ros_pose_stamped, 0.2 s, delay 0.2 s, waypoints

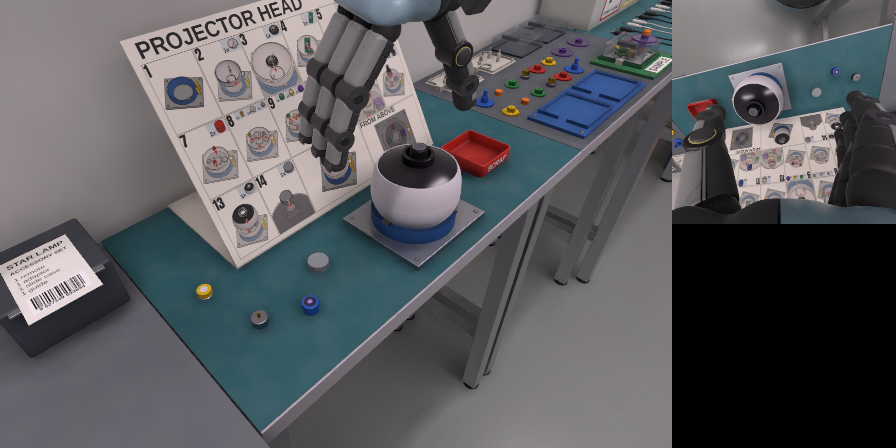R 546 -310 204, 0 -1 -100, 40 92 -1, 152, tips 0 -93 176, 30 90 178, 0 90 178, -30 91 178. Camera 313 72 439, 49 -57 -66, -78 -62 -4
pose: {position: {x: 0.5458, y: -0.3098, z: 0.2045}, orientation: {x: 0.202, y: 0.979, z: -0.003, w: 0.000}}
gripper: {position: 0.1523}
thumb: {thumb_x: 0.0000, thumb_y: -0.0927, thumb_z: 0.1760}
index: {index_x: 0.0303, index_y: 0.0904, index_z: 0.1782}
middle: {middle_x: 0.0000, middle_y: 0.0904, middle_z: 0.1782}
ring: {ring_x: -0.0303, ring_y: 0.0907, ring_z: 0.1781}

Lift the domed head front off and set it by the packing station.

pose: {position: {x: 0.5518, y: -0.3760, z: 0.1597}, orientation: {x: 0.092, y: 0.996, z: -0.002, w: -0.004}}
thumb: {thumb_x: 0.0000, thumb_y: -0.0928, thumb_z: 0.1762}
index: {index_x: 0.0303, index_y: 0.0908, index_z: 0.1774}
middle: {middle_x: 0.0000, middle_y: 0.0897, middle_z: 0.1781}
ring: {ring_x: -0.0303, ring_y: 0.0902, ring_z: 0.1775}
